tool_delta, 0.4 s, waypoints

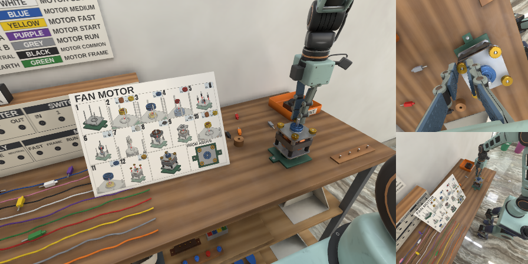R 300 359 556, 0 100 0, 13 0 -99, 18. Base. Camera 489, -3 59 81, 100 6 0

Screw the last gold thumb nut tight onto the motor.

R500500499501500612492 B500500500
